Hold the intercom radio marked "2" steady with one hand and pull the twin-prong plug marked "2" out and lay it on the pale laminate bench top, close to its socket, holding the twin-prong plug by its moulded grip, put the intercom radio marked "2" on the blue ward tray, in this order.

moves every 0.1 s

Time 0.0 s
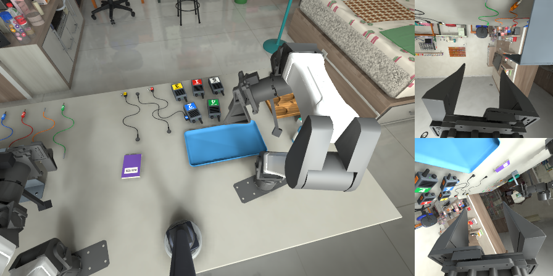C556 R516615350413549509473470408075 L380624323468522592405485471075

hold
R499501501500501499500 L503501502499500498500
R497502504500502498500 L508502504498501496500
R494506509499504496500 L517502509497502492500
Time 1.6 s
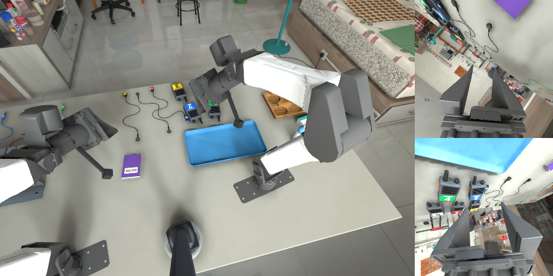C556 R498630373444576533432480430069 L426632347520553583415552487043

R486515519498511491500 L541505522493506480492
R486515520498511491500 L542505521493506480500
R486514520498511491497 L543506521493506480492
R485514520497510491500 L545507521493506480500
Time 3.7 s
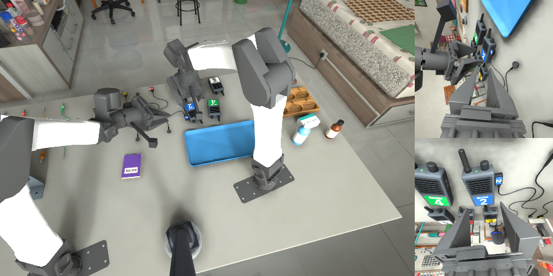C556 R482647392481589541408498461066 L467638368567541562461591483024

R495521506500503503500
R496517505500503503500
R498512503
hold
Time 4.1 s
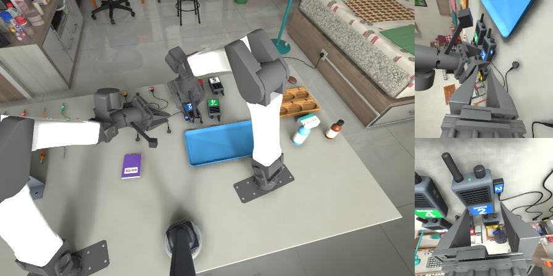C556 R481654394479589541407495464066 L467638368567541562461591483024

R499503500
R499501500500500501474
hold
hold
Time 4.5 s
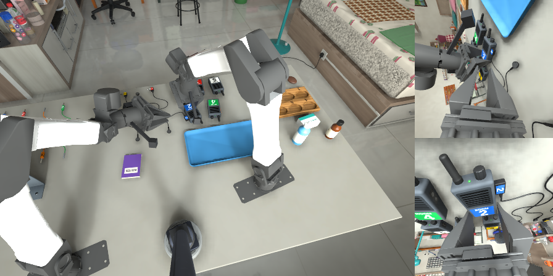C556 R481654394479589541407495464053 L467638368567541562461591483024

hold
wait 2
R500500500499500502500 L502500501
R500500500498500506500 L504502503500500499500
R501499500496500511500 L506504507501500498500
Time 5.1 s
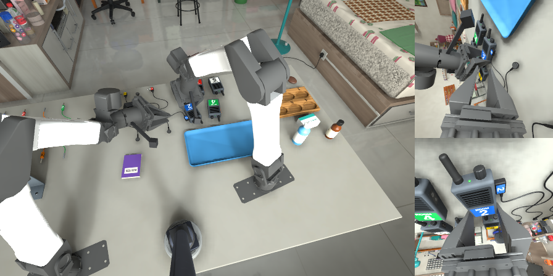C556 R481654394476588541407492464050 L467639368567540562462591483024

R501499500494499515500 L509507509501500497500
R501498500493499517500 L510508510501500496500
R502499500492499516500 L511508510501500496500
R503501499494500512500 L511508511501500496500
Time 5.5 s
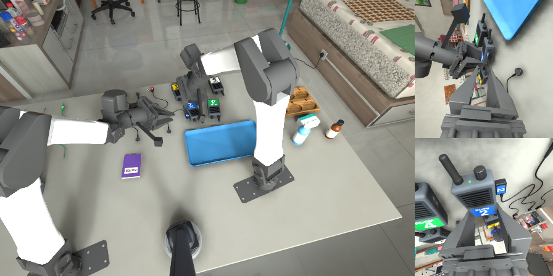C556 R482653395461586534410474464050 L470641371568537563465592483024

R506504497495500506500 L511509510501500496500
R511511492495500498500 L510510510501500496500
R518518485493500491500 L510510509500500497500
R527527477490501484500 L509509508500500497500
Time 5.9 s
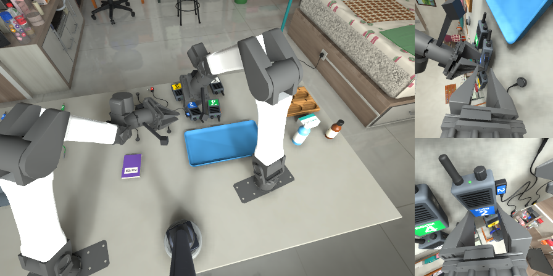C556 R482652395453583531413464465049 L474644375570533563469594485024

R537534470486501479500 L508507506
R543537466485501476500 L505505505501500498500
R546536464484500475500 L503503504
R546533464
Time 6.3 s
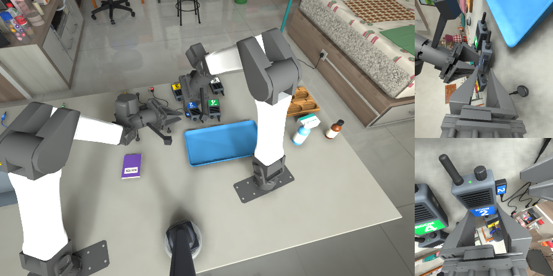C556 R484655394457585529412468466049 L476647377571531563472595485024

hold
hold
L503501502500500499500
L505502503500499498500
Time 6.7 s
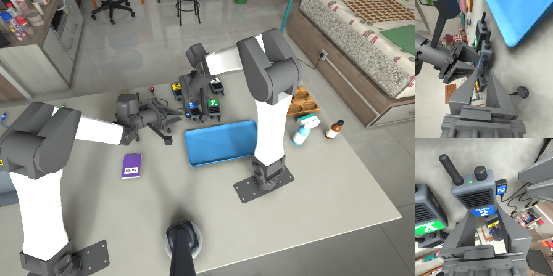C555 R484655394457585529412467466049 L477647378571531563472595485024

L507503505499499498500
L509505506499498498500
L510505506499498498500
L509505506
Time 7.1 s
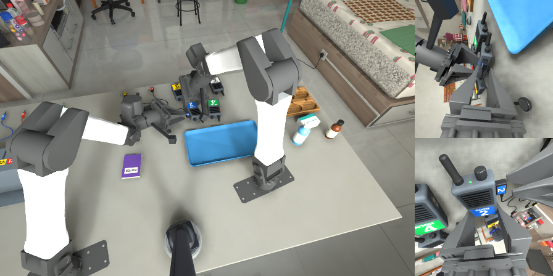C555 R484655394457585529412467466049 L480649379570530564475595483024

L506504505500499498500
L504503503
hold
hold
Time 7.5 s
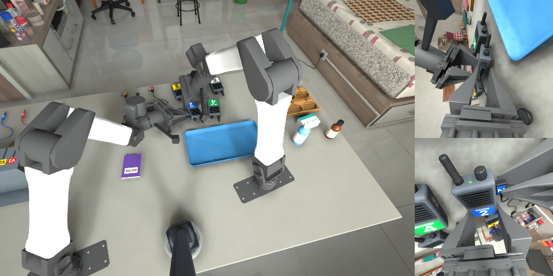C555 R484655394457585529412467466049 L481650381571529565477596483024

hold
L501500501500500500482
hold
hold
hold
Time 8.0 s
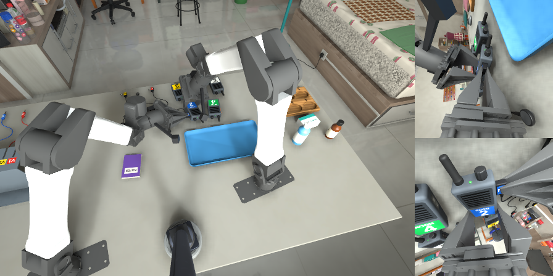C555 R484655394457585529412467466049 L482650381571528565477596483009

R546532464
R548532464484501476500
R550533464484500474500 L499502500
R553534464485500473500 L498501501
R556534465485500472500 L497501501500499500500
R558534465486500471500 L495500501500498500500
R558534465486500470500 L493499500
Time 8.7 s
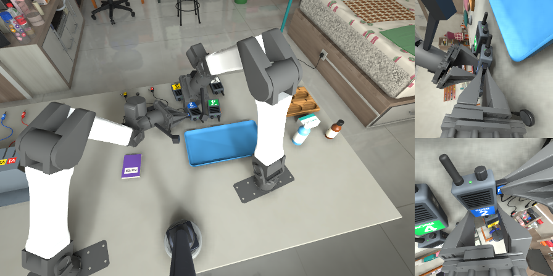C556 R484655394457585530412467466049 L481650381570528566477596484008

R558534465 L492498499
L491498497
L490498496
L492498496499500501500
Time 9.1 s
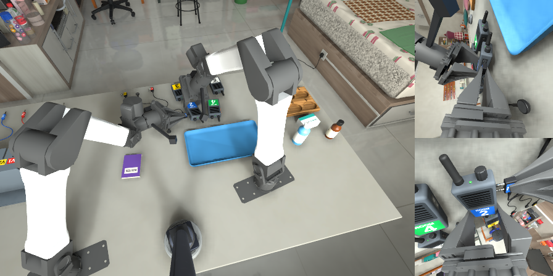C555 R484655394457585530412467466049 L478649380570528566477596483008

R559534465 L494499496
L497499497500501500500
hold
hold
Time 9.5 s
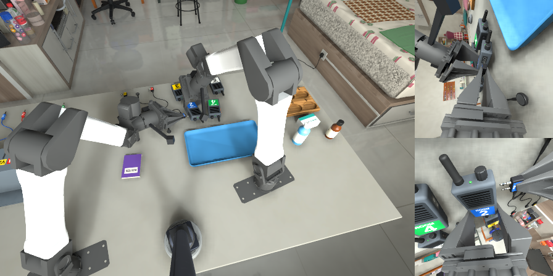C555 R484655394457585530412467466049 L477649379570529565477596483008

L500500499500500500500
hold
R556533466486500471500 L499500500500500502500
R552530468487500473500 L498501500499500505500
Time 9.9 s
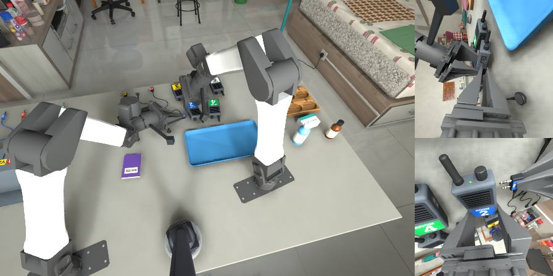C555 R484655394457585530412467466049 L477649379570529565476596483008

R545525472489500477500 L497502499497500510500
R534518479491500483500 L496503497495500514500
R523511485493500489500 L496503496494501517500
R511507490495500494500 L496504495493501519500
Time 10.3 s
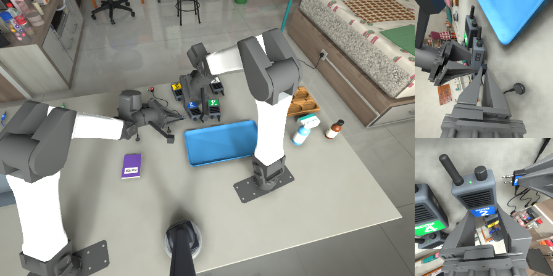C556 R483653395454583531413465465049 L476650378563546562459588477008

R504504493497500497500 L496504495493501519500
R500501495498500500500 L496505495493500519500
R499501498498501501500 L497505494493501518500
R499501498 L497506495495501516500
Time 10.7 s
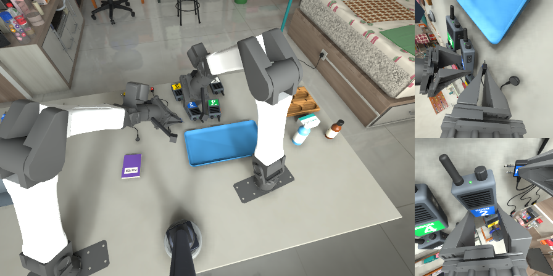C556 R482652395452582531414463465049 L474652376550566556439573469008

L497507496496501511500
L498507498498500506500
L500506499
L499505500
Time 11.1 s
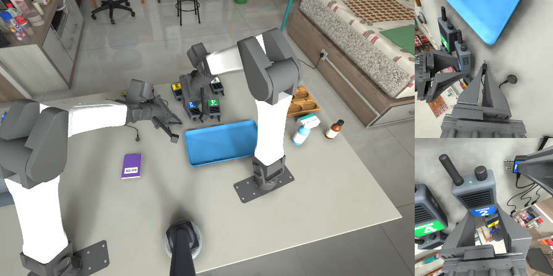C556 R482652395452582531414463465049 L474654375546570555434568469008

L499505499499500502516
L498505499
hold
hold
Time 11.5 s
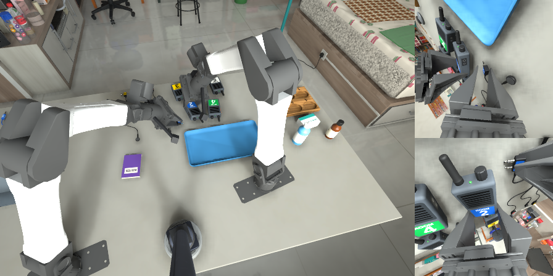C556 R482652395452582531414463465049 L474654375546570554434568468024

hold
L498502499
L496501497
L492500495
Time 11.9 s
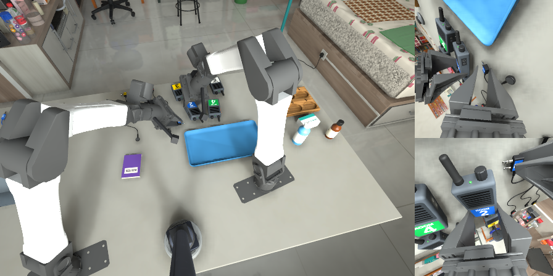C556 R482652395452582531414463465049 L473654375546570554434568468024

L488496493
L484490492
L484486493500500500500
L487485495
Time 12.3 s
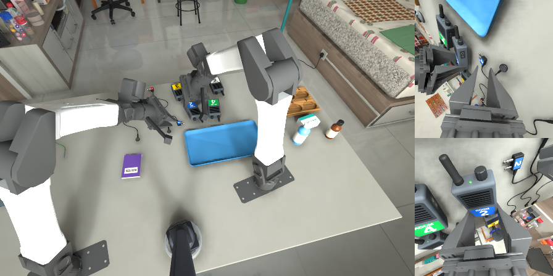C556 R482652395452582531414463465049 L468650372545571554433567468024

L492489497
L496494498
L499498498
hold
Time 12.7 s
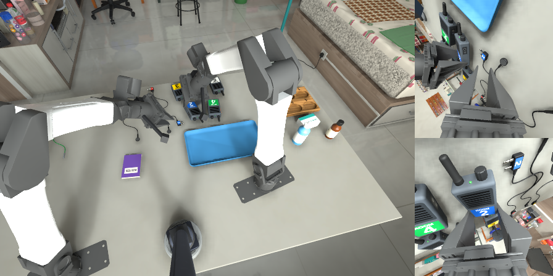C556 R482652395452582531414463465049 L467648372545571555433567468024

hold
R501496498 L495498496499500501500
R501490497499500500500 L490496492498500503500
R501482494500498499500 L481493486497500506500
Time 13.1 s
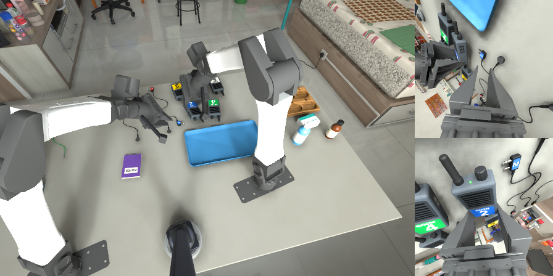C556 R482650394453583530414464465049 L464647370543573553432565467024

R503476488502496498500 L474490480497500508500
R509479476504492496500 L468486475496500509500
R515487463506488495500 L465484473495500510500
R519496454507485493500 L463482472495500510500
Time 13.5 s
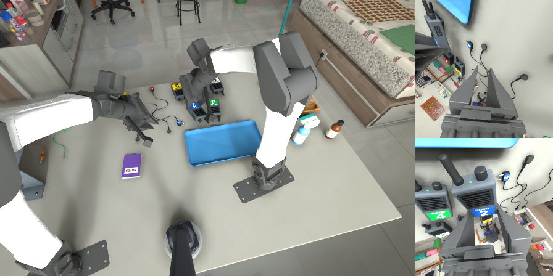C556 R486644384454584529416471454049 L452642361534580549425555464024

R520500452508484492500 L464482472495500510500
R522503450508483492500 L469483475495500510500
R523505450508483492500 L475486479496500508500
R521506452508484492500 L484490486497500505500
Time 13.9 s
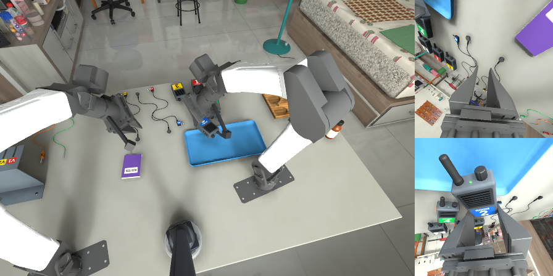C556 R495645366458586528426485434049 L442636352525586545419544461024

R517504458507486493500 L492493492499500503500
R512503469505490495500
R507502480503493497500
R503501490
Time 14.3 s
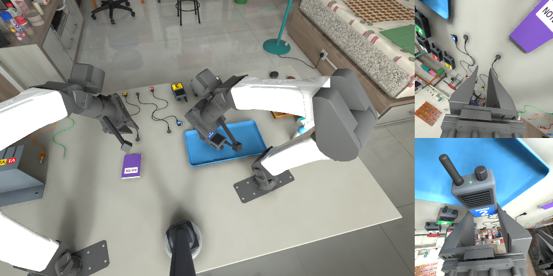C556 R499646355460587528434493426049 L441635351524587544419542461024

hold
R500499500501499500500
hold
hold
R500503500500501500500
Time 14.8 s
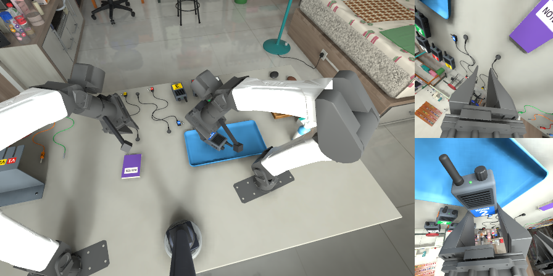C556 R499646354459587528435494424049 L441635351524587544419542461024

R501507500
R502512499501502500500
R501515499501503500500
R501515499
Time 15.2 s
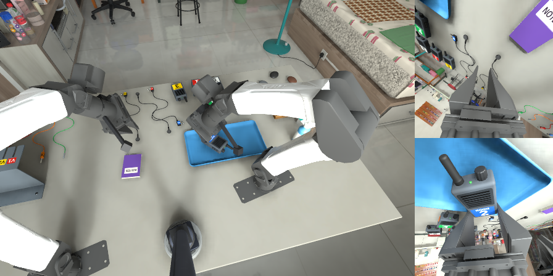C556 R500650354461587529433494426049 L441635351524587544419542461024

R500513499500502501500
R500509499500502501500
R499506500
hold
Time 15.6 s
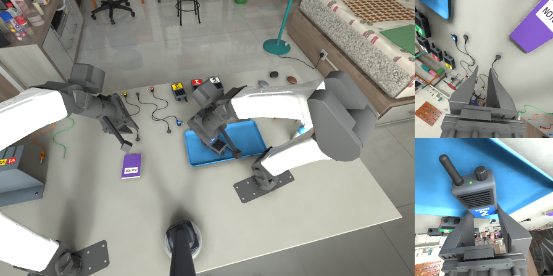C556 R500653354461587530432494427049 L441635351524587544419542461024

hold
R500504499499501500519
hold
hold
hold
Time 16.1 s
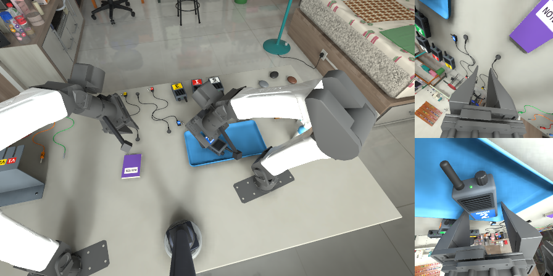C556 R501654353462588529431494428068 L441635351524587544419542461024

R499499501
R500493500
R502483498
R505466496
R507452493
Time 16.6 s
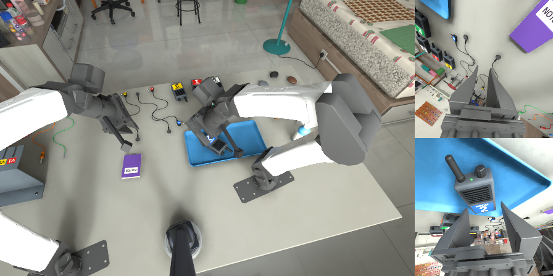C556 R501650353461587530431494428068 L441635351524587544419542461024

R508444491
R508445490
R507455492
R506468495
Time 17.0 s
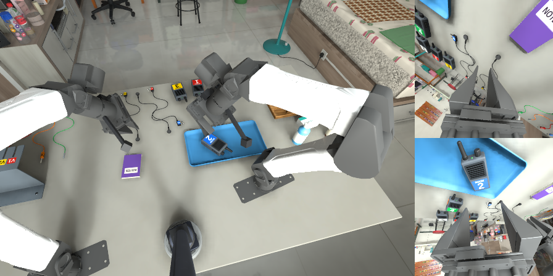C556 R504629350461587530431494428068 L441635351524587544419542461024

R504483498
R502492499
hold
hold
